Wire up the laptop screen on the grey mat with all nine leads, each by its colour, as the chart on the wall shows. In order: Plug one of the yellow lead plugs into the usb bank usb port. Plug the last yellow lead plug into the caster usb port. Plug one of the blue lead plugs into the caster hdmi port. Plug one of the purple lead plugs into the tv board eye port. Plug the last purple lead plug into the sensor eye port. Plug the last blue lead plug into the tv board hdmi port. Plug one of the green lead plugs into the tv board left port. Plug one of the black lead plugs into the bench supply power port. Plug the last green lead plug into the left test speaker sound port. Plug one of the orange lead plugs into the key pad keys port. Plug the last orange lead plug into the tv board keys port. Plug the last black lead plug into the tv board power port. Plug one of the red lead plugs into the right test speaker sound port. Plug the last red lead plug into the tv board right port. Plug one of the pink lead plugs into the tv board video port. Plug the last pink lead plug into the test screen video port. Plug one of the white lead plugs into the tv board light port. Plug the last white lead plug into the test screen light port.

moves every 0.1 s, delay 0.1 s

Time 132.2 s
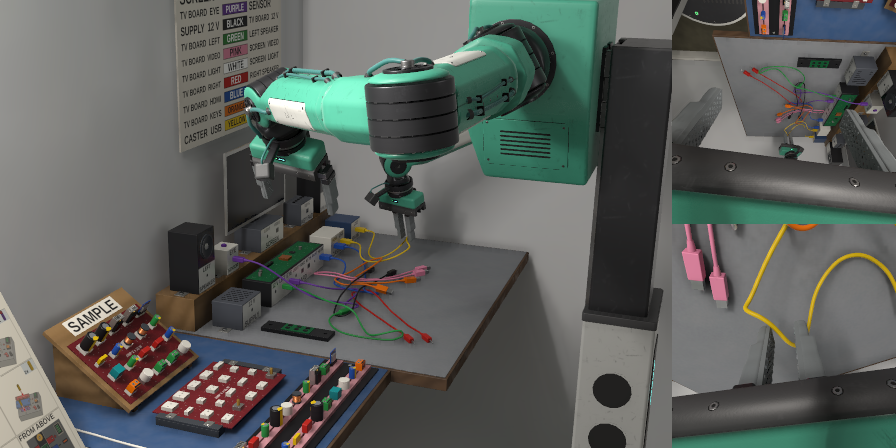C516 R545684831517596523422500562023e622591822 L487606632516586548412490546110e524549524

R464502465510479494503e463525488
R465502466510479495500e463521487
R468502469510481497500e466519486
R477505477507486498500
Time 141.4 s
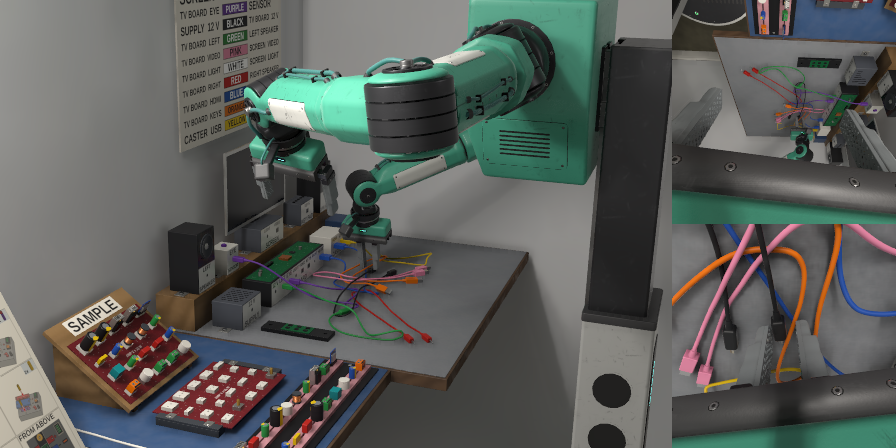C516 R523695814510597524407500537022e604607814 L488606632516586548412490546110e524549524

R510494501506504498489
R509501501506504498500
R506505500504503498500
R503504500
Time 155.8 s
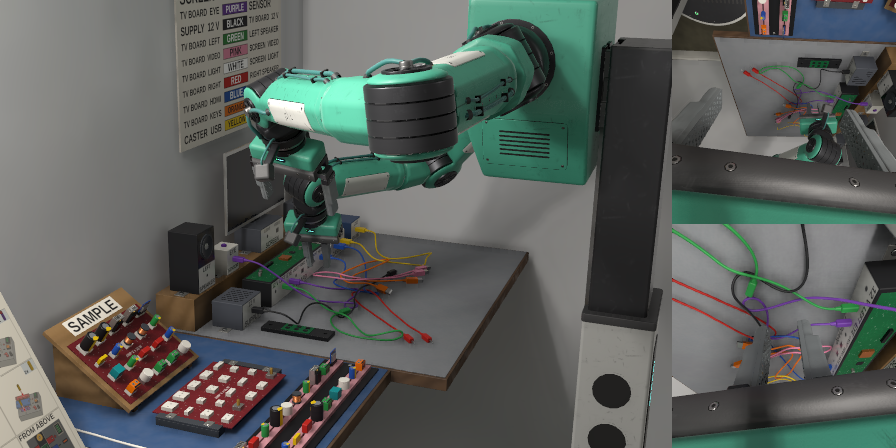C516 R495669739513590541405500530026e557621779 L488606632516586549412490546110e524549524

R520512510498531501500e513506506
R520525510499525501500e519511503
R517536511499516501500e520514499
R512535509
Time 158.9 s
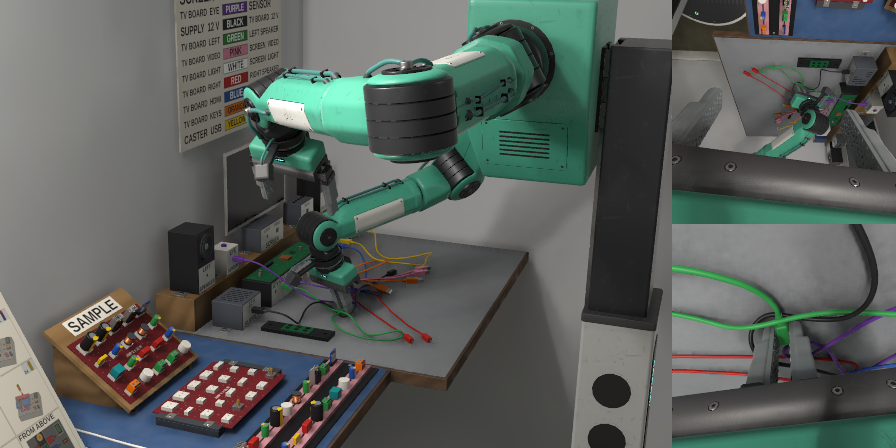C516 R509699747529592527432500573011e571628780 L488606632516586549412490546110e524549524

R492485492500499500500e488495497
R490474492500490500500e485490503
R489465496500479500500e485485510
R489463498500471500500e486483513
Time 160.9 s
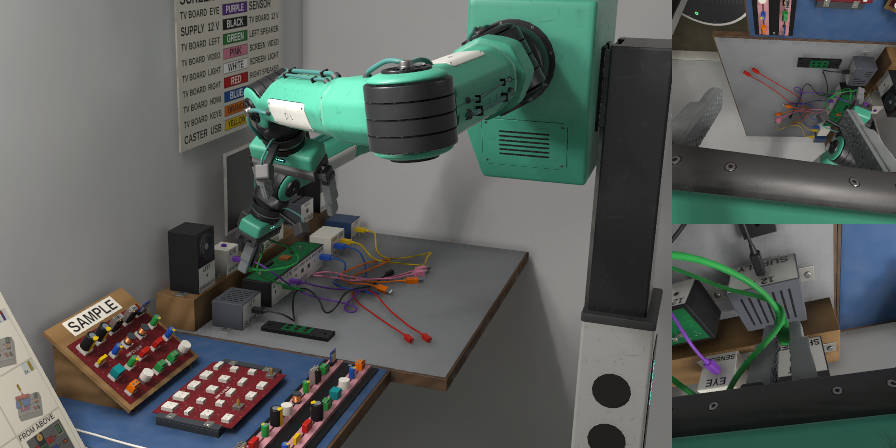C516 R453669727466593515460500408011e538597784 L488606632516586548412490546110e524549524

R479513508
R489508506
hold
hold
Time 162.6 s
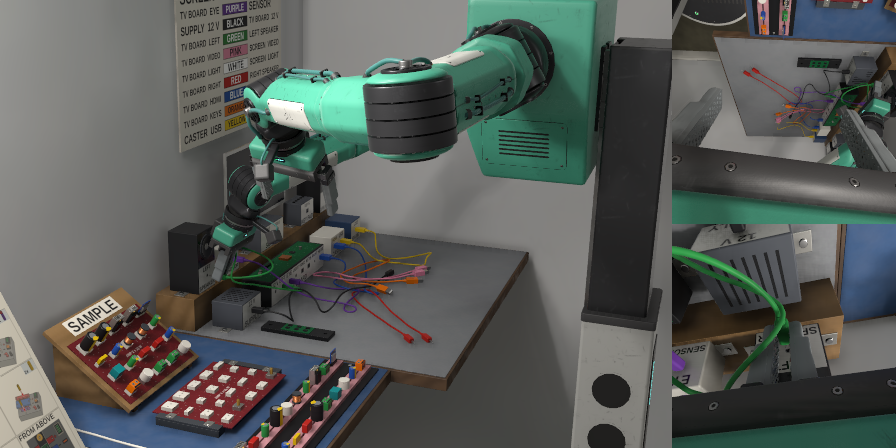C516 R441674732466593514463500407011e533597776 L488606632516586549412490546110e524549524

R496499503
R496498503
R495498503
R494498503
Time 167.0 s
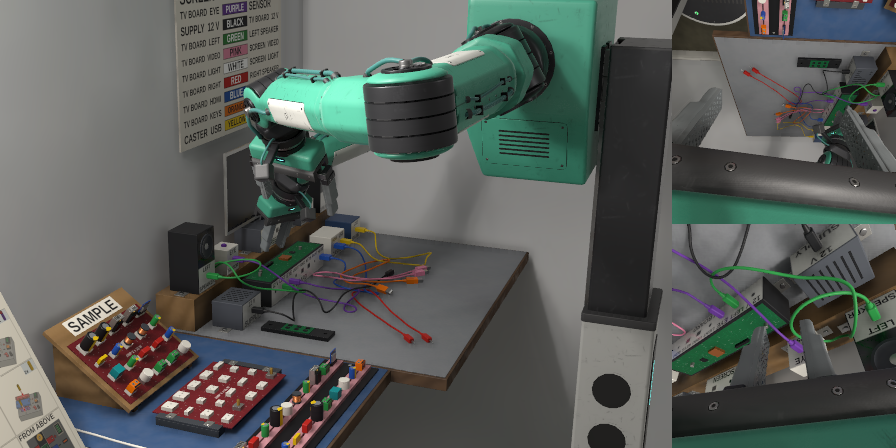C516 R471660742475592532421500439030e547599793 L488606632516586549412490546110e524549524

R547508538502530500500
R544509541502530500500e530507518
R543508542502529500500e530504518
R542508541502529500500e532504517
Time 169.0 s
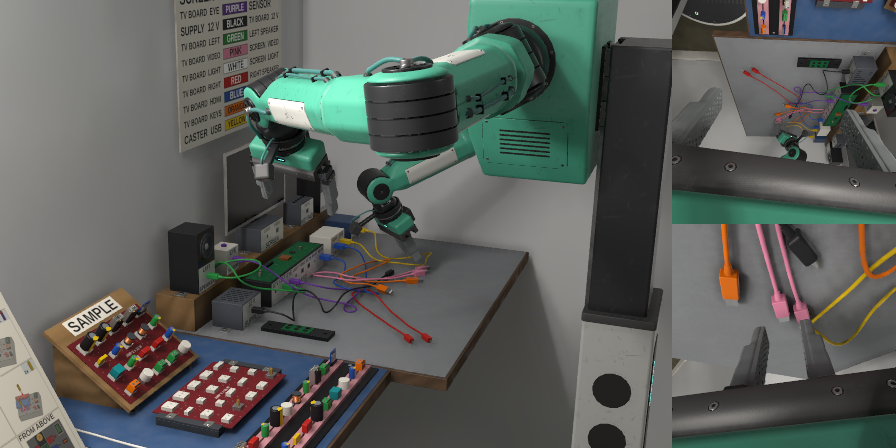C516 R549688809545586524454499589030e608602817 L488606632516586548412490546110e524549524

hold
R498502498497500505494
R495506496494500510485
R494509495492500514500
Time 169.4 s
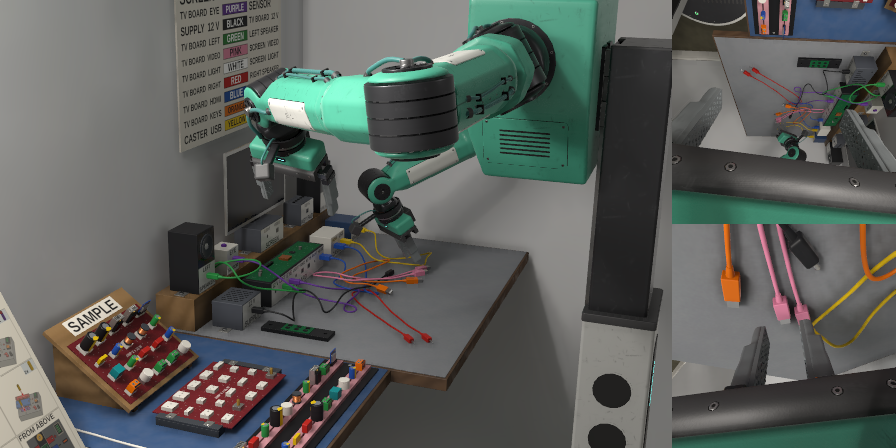C516 R549689809542588522454499589023e609602817 L488606632516586548412490546110e524549524

R494511494491500515500
R496512496493500512500
R499513499497500507500
R502513500
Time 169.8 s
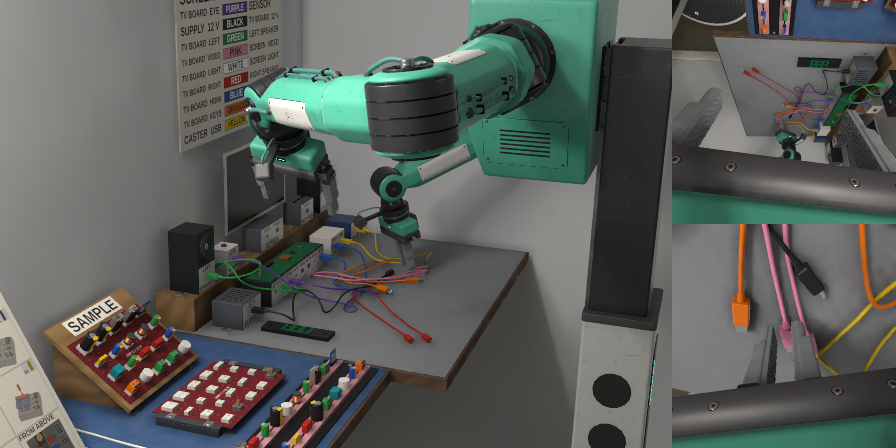C516 R546693807524596512454500589015e616600818 L488606632516586548412490546110e524549524

R503511500500499500497
R503507500
hold
hold
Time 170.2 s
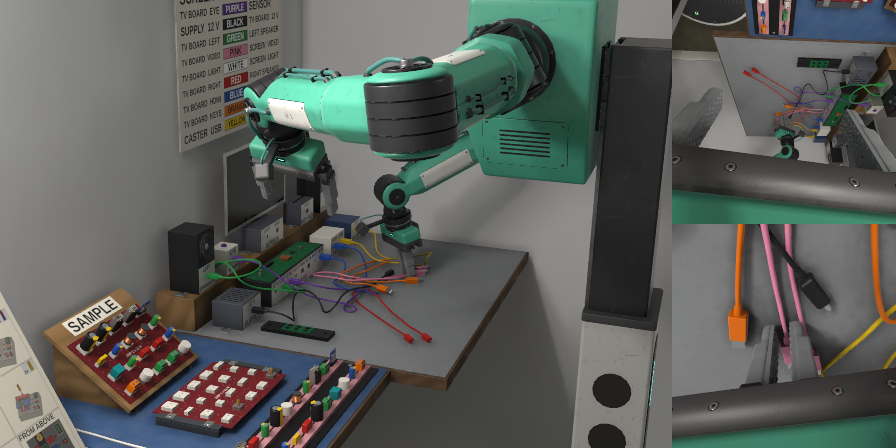C516 R547698807522597511454500589012e616602817 L488606632516586548412490546110e524549524

hold
hold
hold
R501499500500501501488
hold
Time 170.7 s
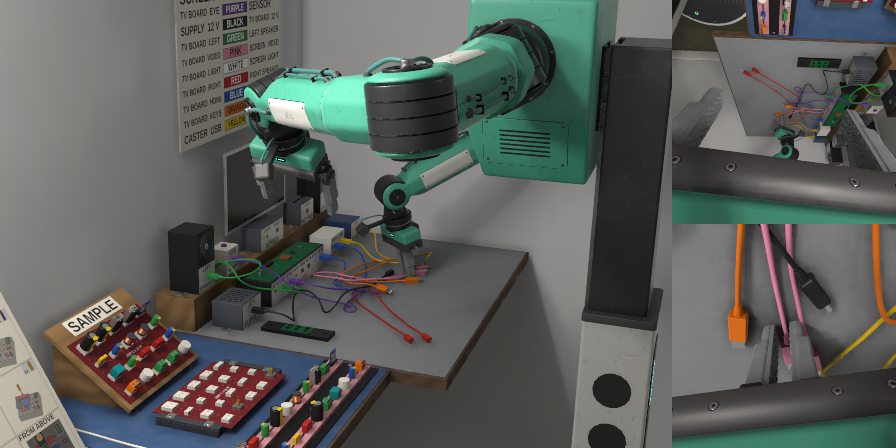C516 R547698807522597511454500589012e616602817 L488606632516586548412490546110e524549524

R501499500500500500500
hold
R500494500
R500483500
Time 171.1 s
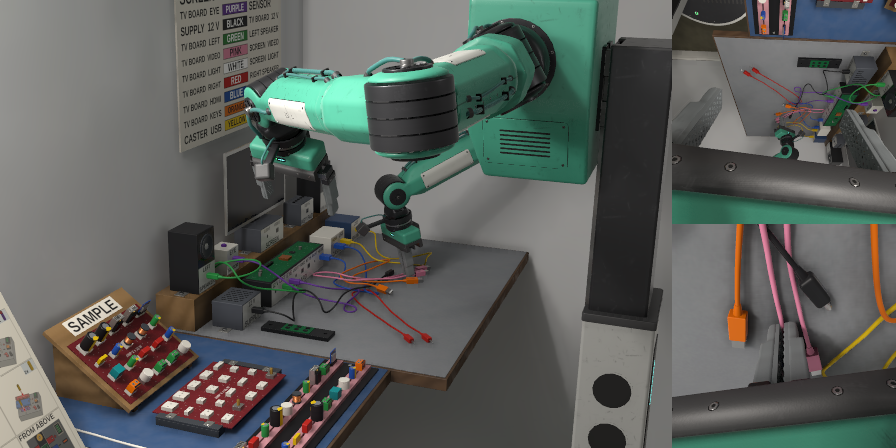C516 R547698807522597511454500589002e616602817 L488606632516586548412490546110e524549524

R497470503500499500500e500485509
R493460509500497499500
R488454515501495498500
R485453519501494497500
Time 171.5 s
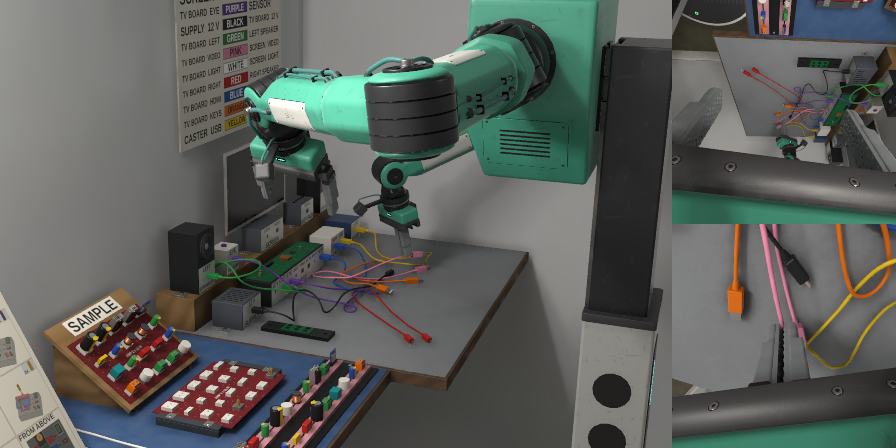C516 R544684810522597512451500587002e617596820 L488606632516586548412490546110e524549524

R485455524501494497500
R488459530502494497500
R494465535502494498500
R501472538501495499500
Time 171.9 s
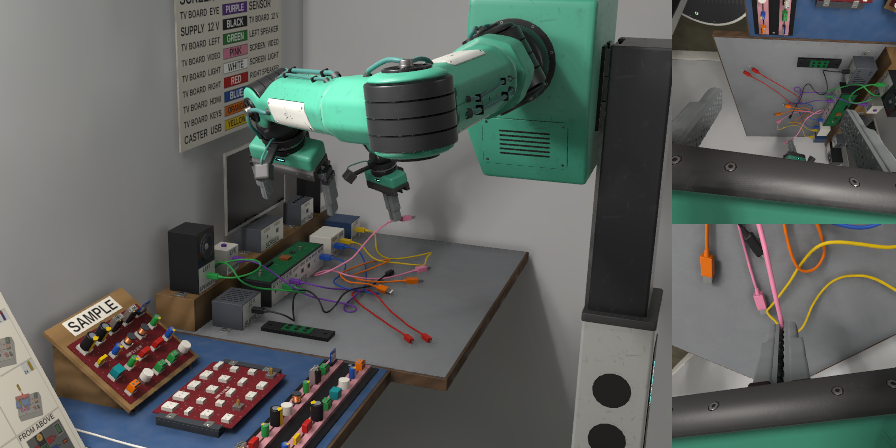C516 R539665821525595517443500582002e615589824 L487606632516586548412490546110e524549524

R506478541501497499500
R508482543501497499500e505483506
R509484544501497499500e505483506
R509485543501497500500
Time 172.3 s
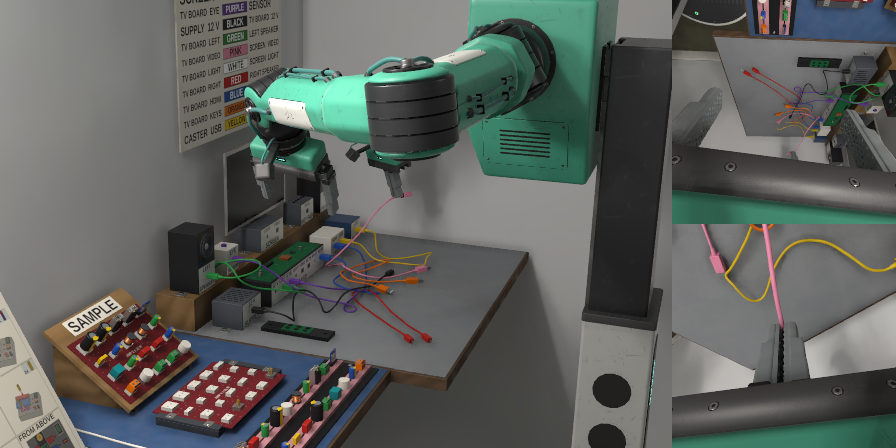C516 R541656840525595519439501579002e617581827 L488606632516586548412490546110e524549524

R509486542501497500500
R510485542501497500500
R509486537501498499500
R508489529501498499500
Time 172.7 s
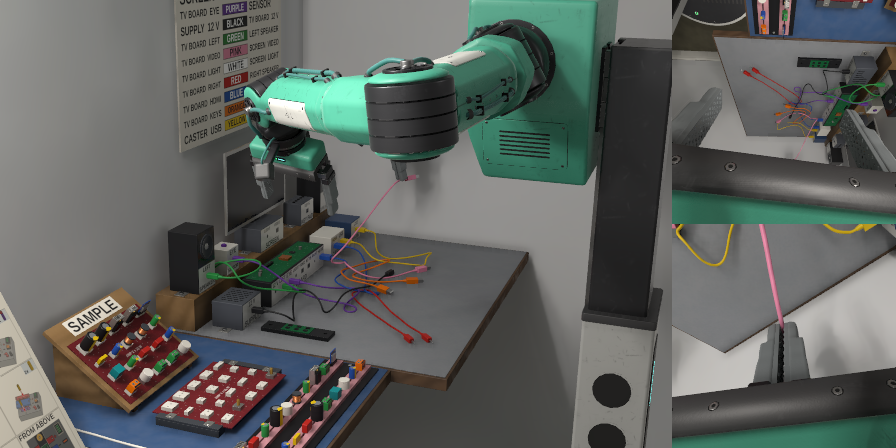C516 R545650858525595521435500576002e620576828 L488606633516586548412490546110e524549524

R505493518
R502496507
R501498501501500500500
hold
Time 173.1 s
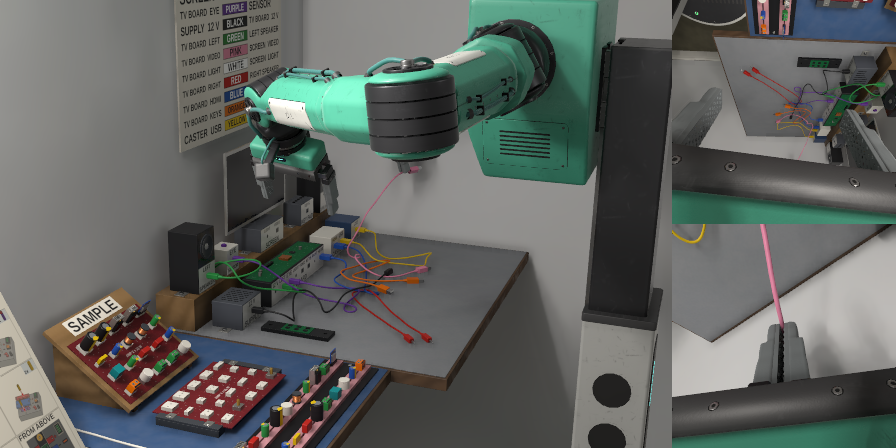C516 R547648865526594522434500575002e620574829 L488606633516586548412490546110e524549524

hold
hold
hold
R501499498
hold
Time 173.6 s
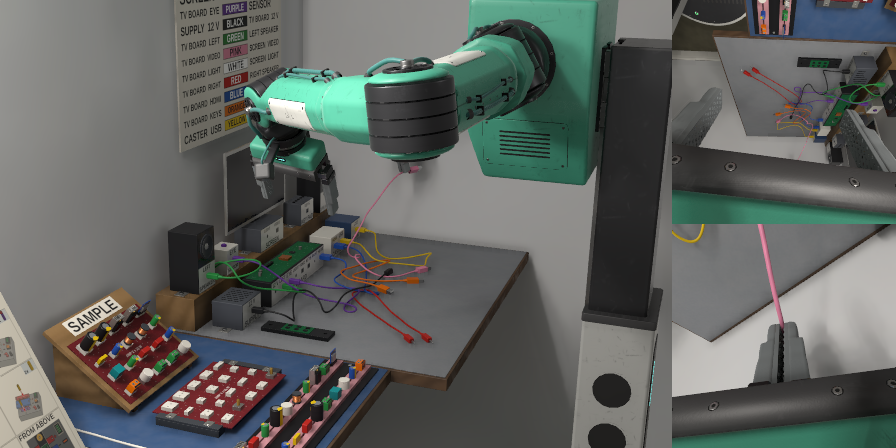C516 R547648865526594522434500575002e620574829 L488606633516586548412490546110e524549524

R501499498
hold
hold
R509506497499501501500
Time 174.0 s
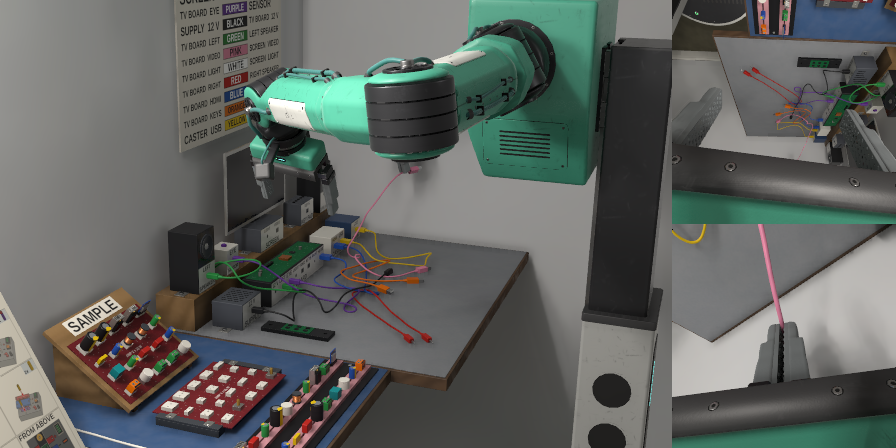C516 R547648865526594522434500575002e620574829 L488606633516586548412490546110e524549524

R519514493499503501500
R530522490499505502500
R538528488498506503500
R542531486498507503500
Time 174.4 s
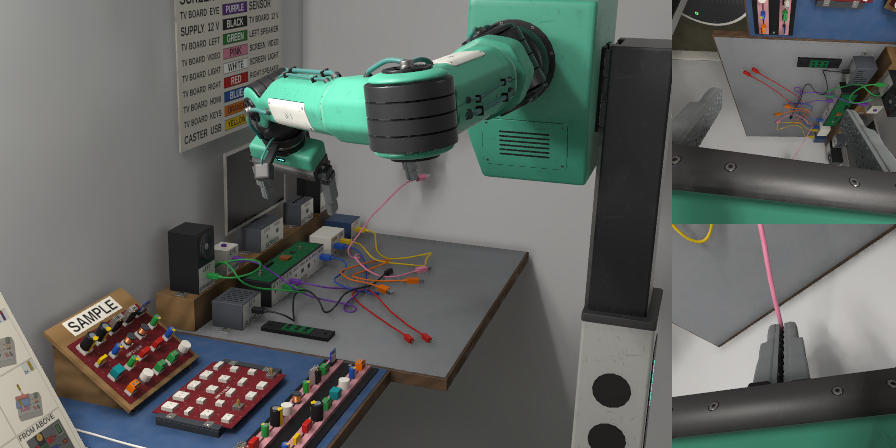C516 R554654862525595520438500578002e626572828 L488606633516586548412490546110e524549524

R542532486498507502500
R542532486498507502500
R541533486498507503500
R536532486499506503500
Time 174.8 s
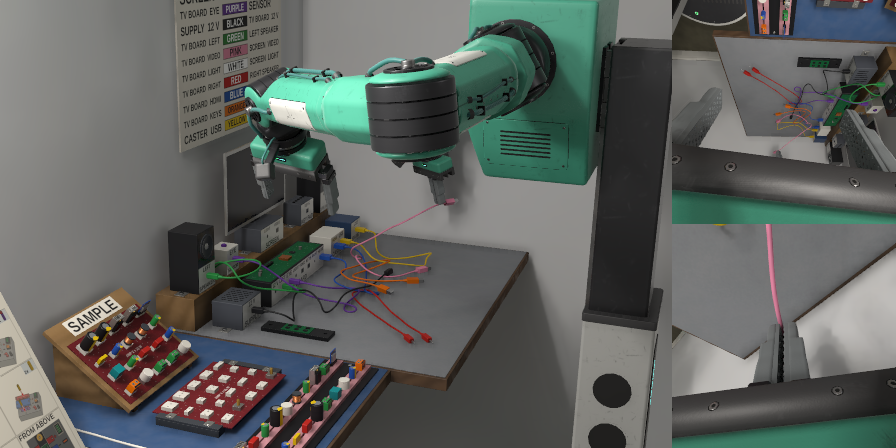C516 R572669856523596515446500584002e635566827 L488606633516586548412490546110e524549524

R531532487499504502500
R524531488499503501500
R518529489
R512527489
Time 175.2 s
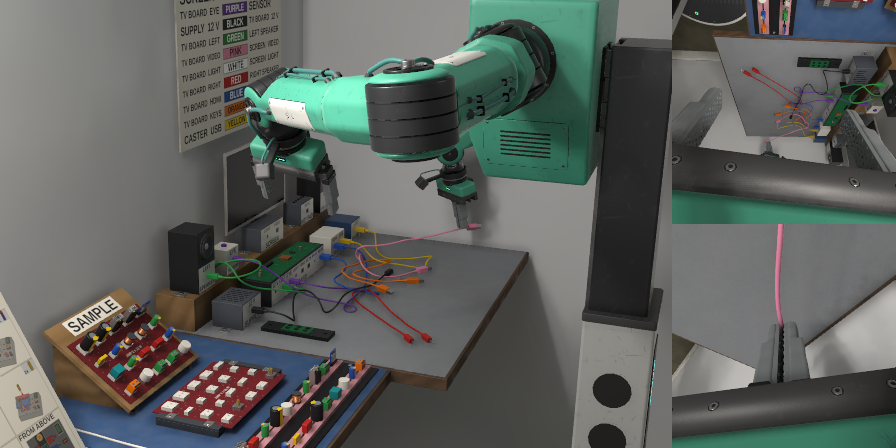C516 R585683850521597511452500588002e638565827 L488606632516586548412490546110e524549524

R509526490
R509523491
R507519493
R504510496
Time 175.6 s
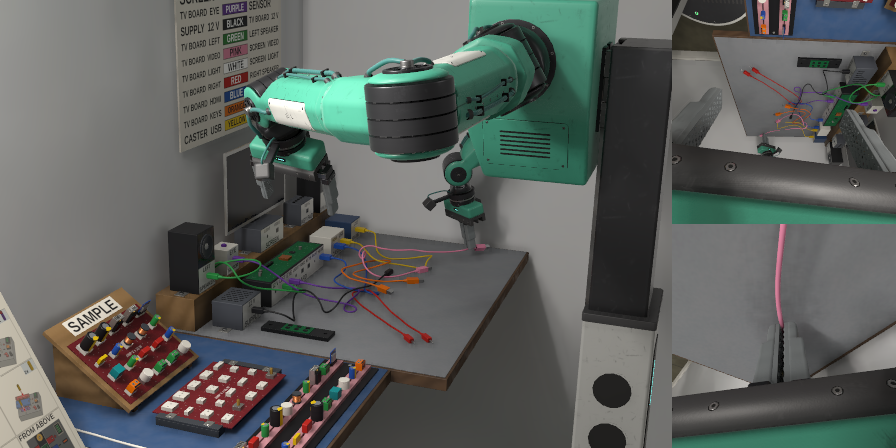C516 R589695846521597511453500588002e638572826 L488606633516586548412490546110e524549524

hold
R501500499
hold
R501500500
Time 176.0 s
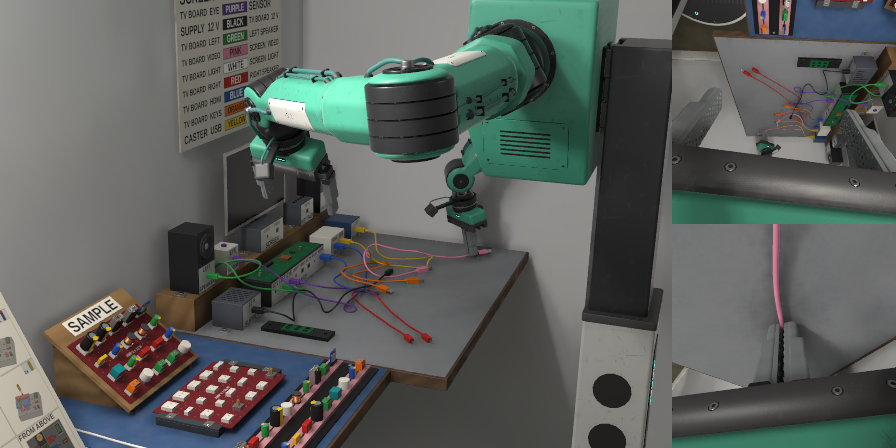C516 R590698845521597511453500588002e638573825 L488606632516586548412490546110e524549524

hold
R501500500500500500511
R501499500
R500493500
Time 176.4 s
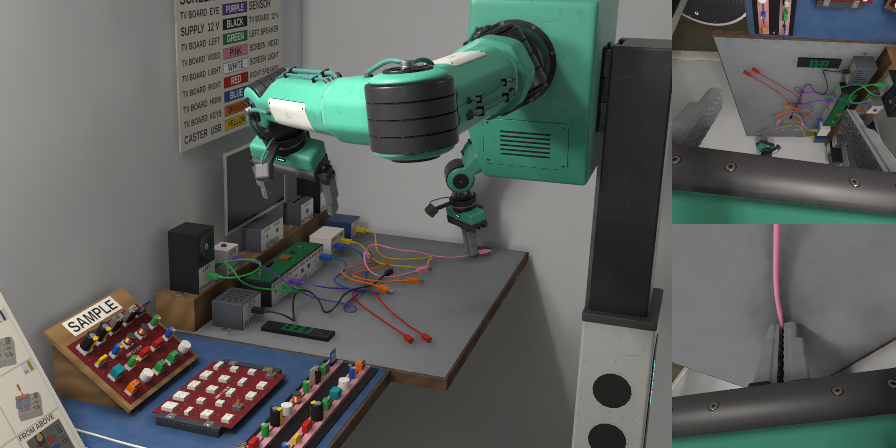C516 R590698845521597511452500588007e638574825 L488606632516586548412490546110e524549524

R499483499
R496471496
R491461490500502500500
R482464481500504500504
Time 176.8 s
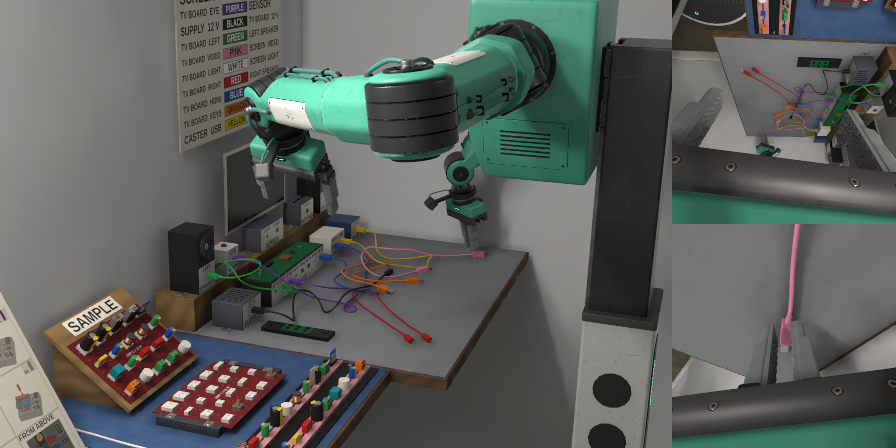C516 R589691845521597511452500588013e639568826 L488606633516586548412490546110e524549524

R472477471500505500500
R465488464500507500505e489517500
R464493460500508499500e484522500
R468495465500507499503e484523499
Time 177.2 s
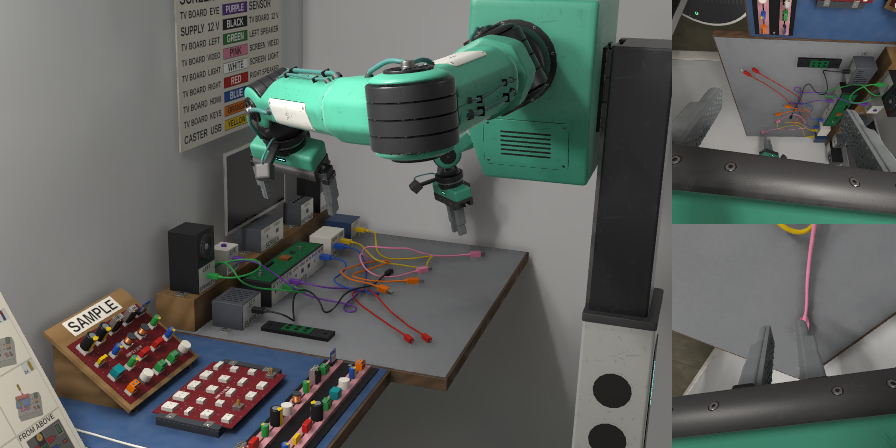C516 R578680833522597510459500591020e637567827 L488606632516586548412490546110e524549524

R475496472500505500500e487521498
R479496476500504500500e493525495
R479497477500503500503e500541487
R475497471500504500500e504564474
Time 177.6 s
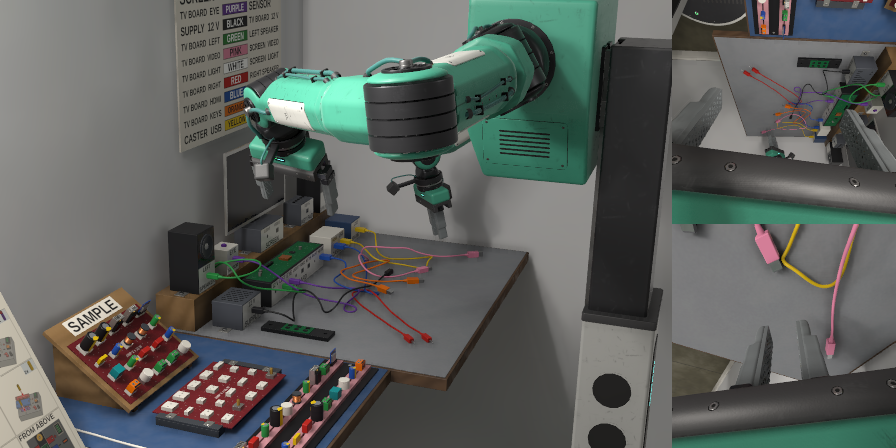C516 R565678821523597508467500595023e632577826 L488606633516586548412490546110e524549524

R470496466500506500500e499579461
R467495463500507499500e488582452
R465494462501508499504e476576447
R472505467501507499500e475559452
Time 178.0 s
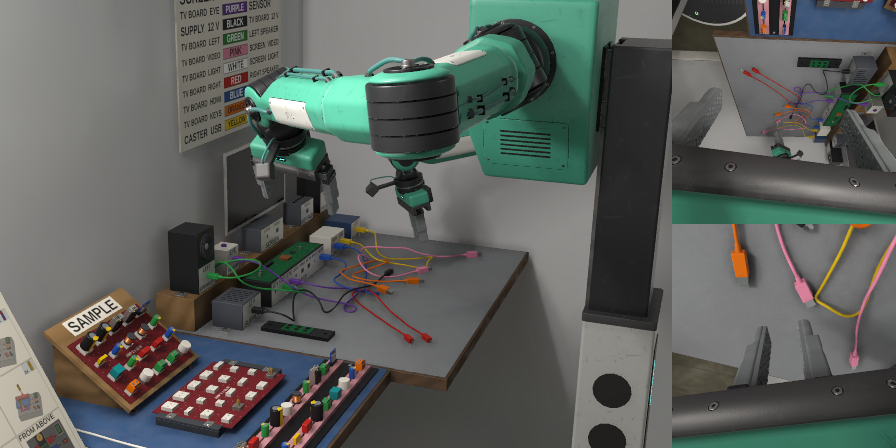C516 R552676807524597506476501597026e631607811 L488606632516586548412490546110e524549524

R483521474500505500500e482539463
R495528485e492522477
R504525496
R505515501501500500500
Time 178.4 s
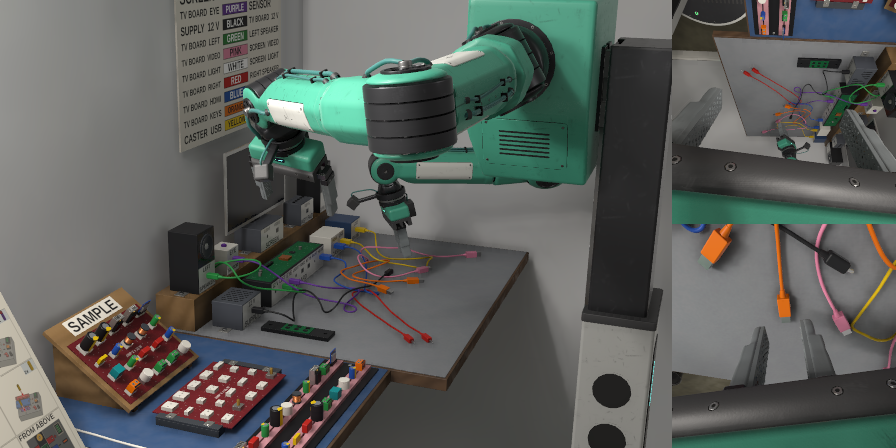C516 R544683796526597504484501599030e623626794 L487606632516586548412490546110e524549524

R502505501
hold
hold
hold
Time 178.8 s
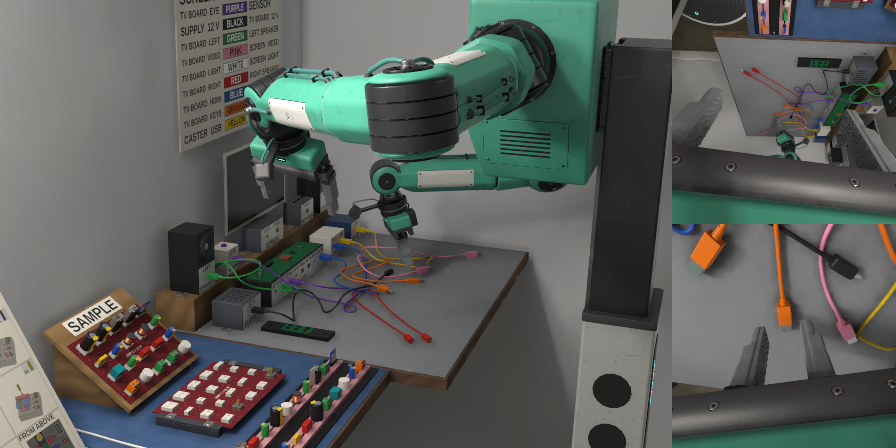C516 R545687797526596505484500599030e624627793 L488606632516586548412490546110e524549524

hold
hold
R502500501
hold
hold
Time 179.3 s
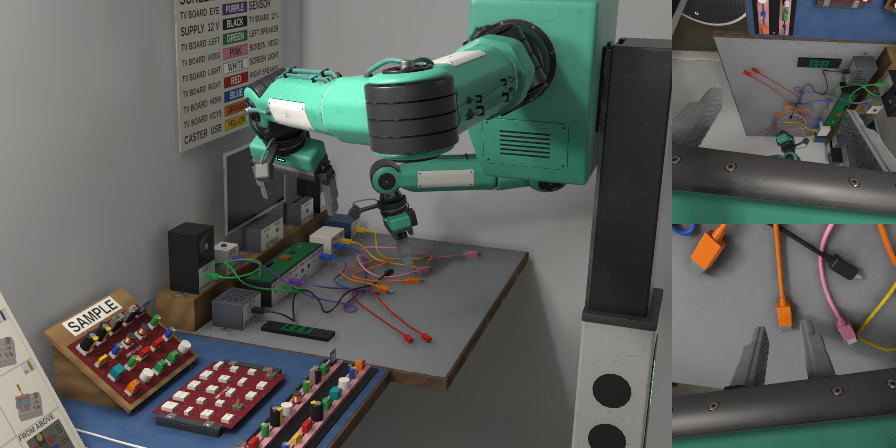C516 R545687797526597505484500599030e624627793 L488606632516586548412490546110e524549524

R504506501500502498500
R507514501500505495497
R508519501501505494500
R507520501501504495500e494508489
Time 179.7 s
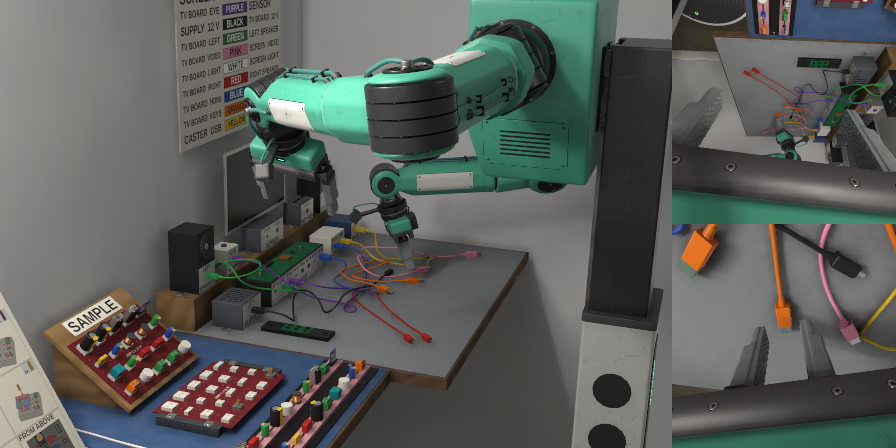C516 R546690797529596503487501599028e623628792 L488606632516586548412490546110e524549524

R505518501
R504514500
R503507500
hold
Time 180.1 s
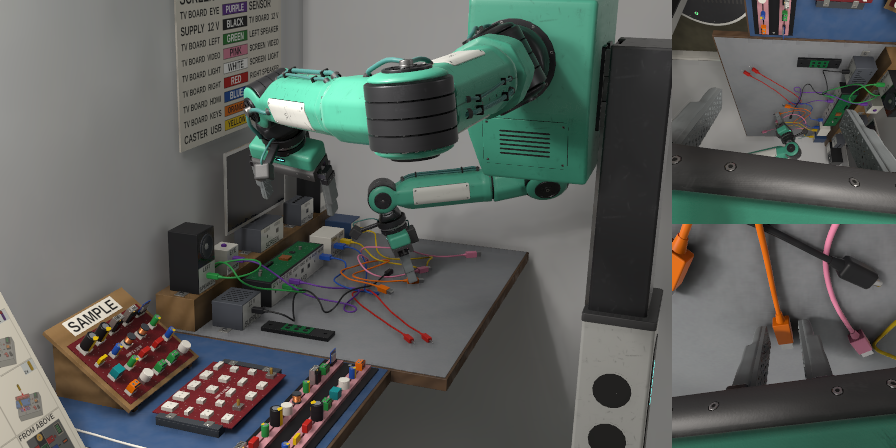C516 R548698797534594503491500600027e621630789 L488606632516586548412490546110e524549524

hold
hold
R500499500500500500473
hold
hold
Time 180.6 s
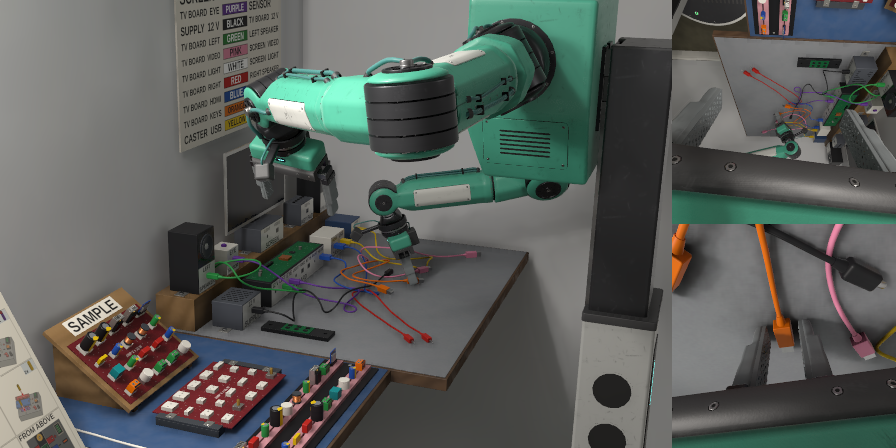C516 R549699797534594503491500600025e622630789 L488606632516586548412490546110e524549524

hold
R501493501500499500500
R500482502500496500500
R498474505500488500500
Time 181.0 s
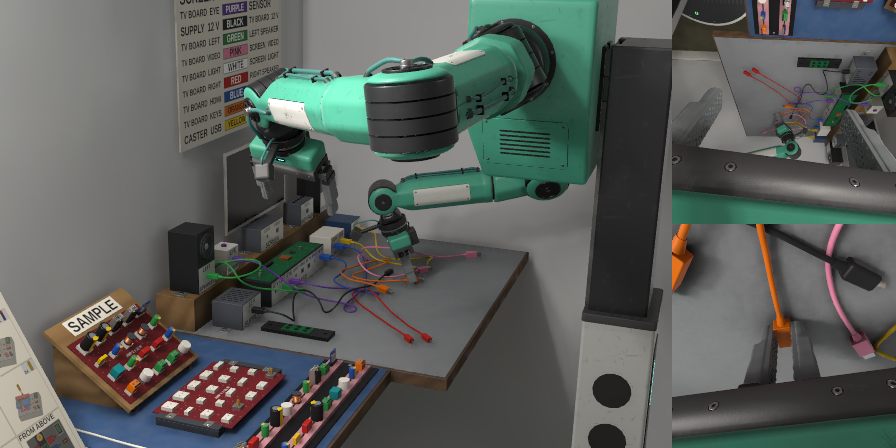C516 R548698797534594503490500600014e622630789 L488606632516586548412490546110e524549524

R495471509500477500500
R493470513500469500500
R492471514500466499500e497477528
R491474516500466499500
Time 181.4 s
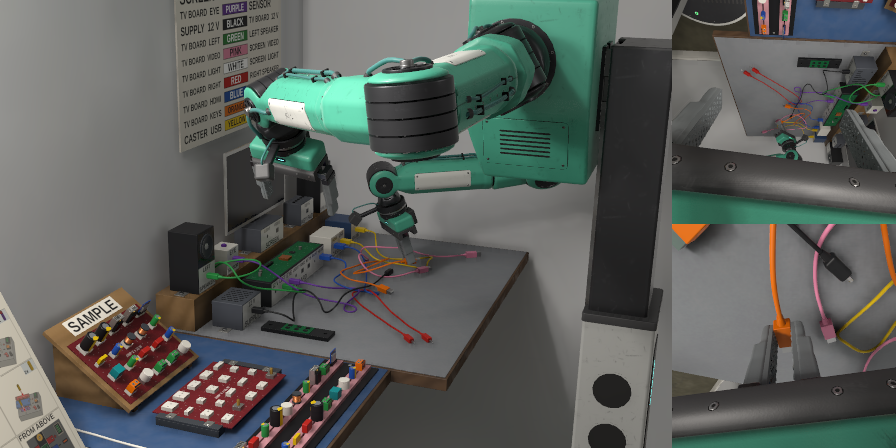C516 R546686801531594514460500592014e622624796 L488606632516586548412490546110e524549524

R488478519500467500500
R485482521500467500500
R482486525500466500500
R480490527500466500500
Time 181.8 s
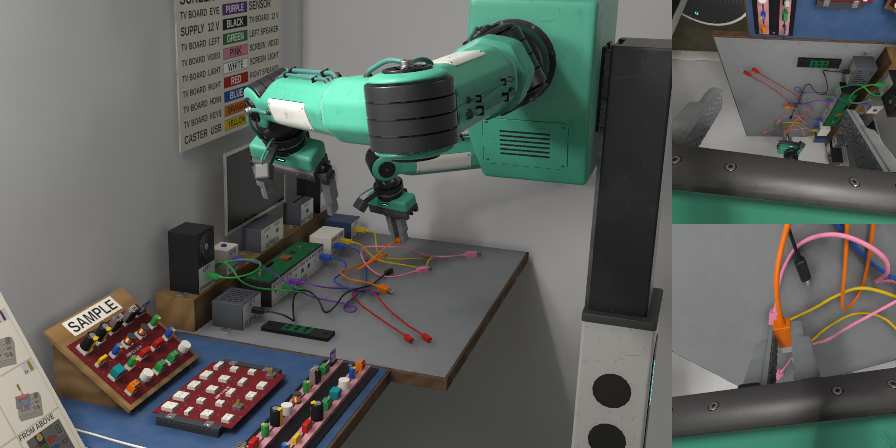C516 R541676809521593528420500560014e621614807 L488606632516586548412490546110e524549524

R479492528500466500500e497478517
R479493528500467500500e498478516
R479492528500467501500e500479514
R479492527500466501500e501481512
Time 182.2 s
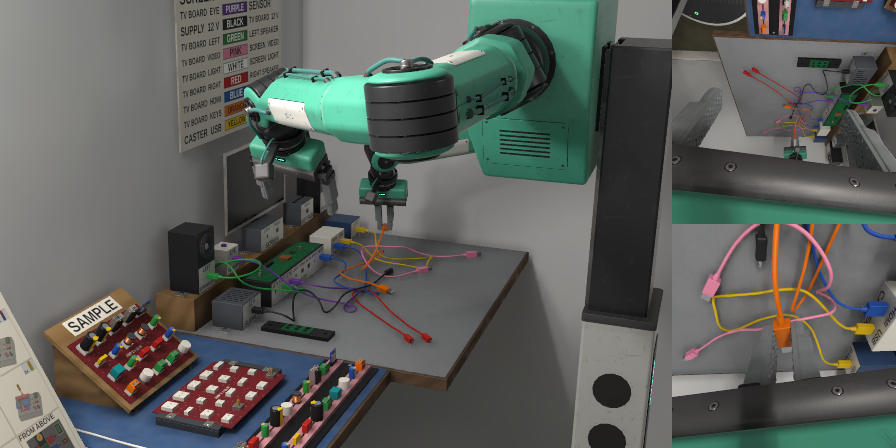C516 R531672821505593536401501512014e620605815 L488606632516586548412490546110e524549524

R479492527500466501500e500482511
R478492527501466501500e499483510
R479492526501466501500
R478492526500466501500
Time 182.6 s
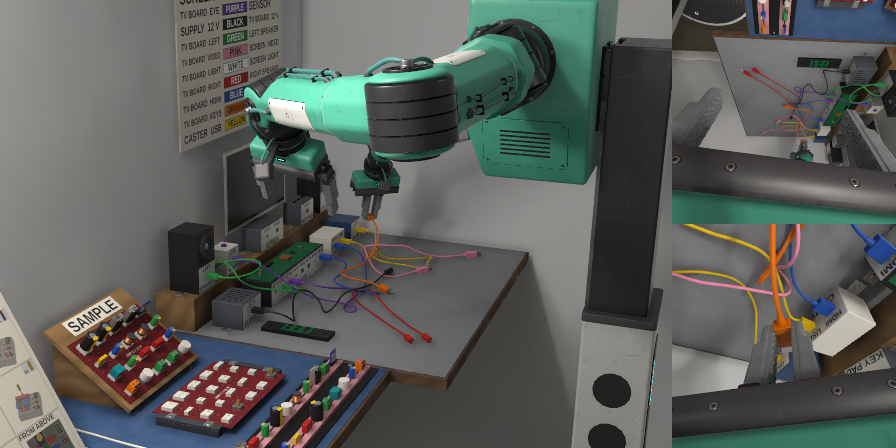C516 R522669833486593534408500462014e620597820 L488606632516586548412490546110e524549524

R478492525500466501500
R477494526501466501500
R474497527501467501500
R471504524501474500500
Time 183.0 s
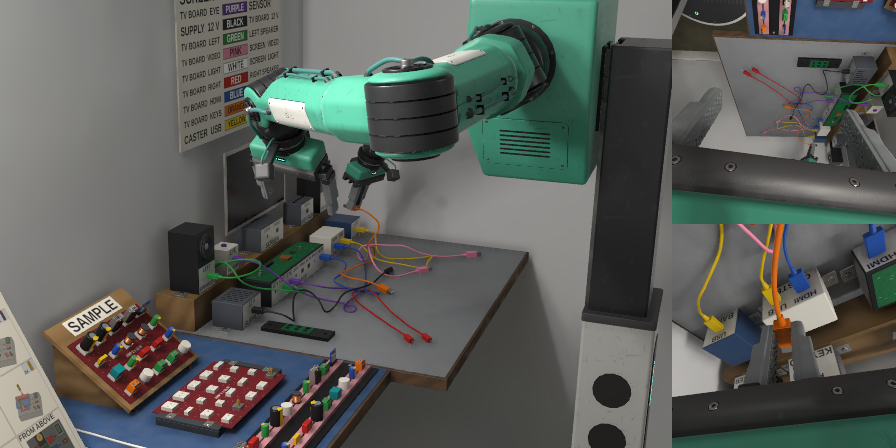C516 R512667845470593523439500421014e618592822 L488606632516586548412490546110e524549524

R469513519501484500500
R471519513501492500500
R476518509
R485512505
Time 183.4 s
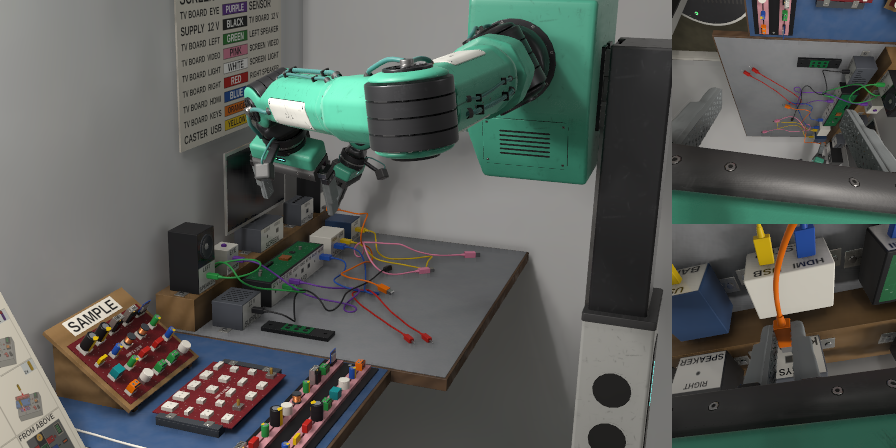C516 R498672854465593514463500407014e604597820 L488606633516586548412490546110e524549524

R495504501
hold
hold
hold
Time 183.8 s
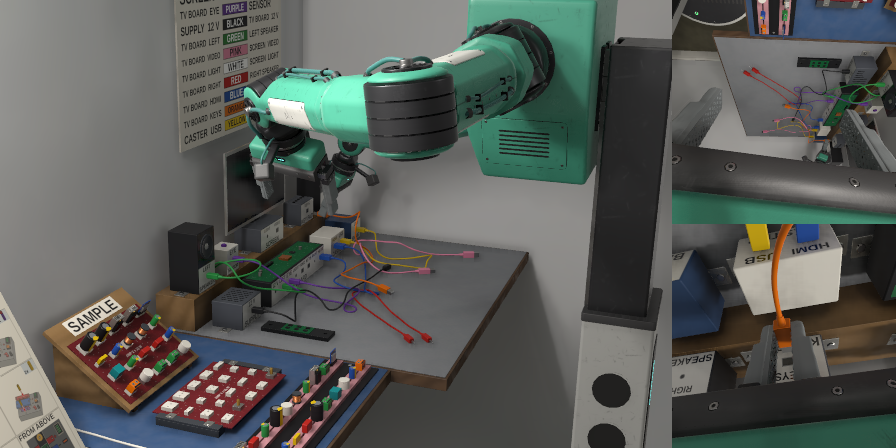C516 R494675856465593514463500407014e599599818 L488606632516586548412490546110e524549524

hold
R499499501
R497499502
R496498502
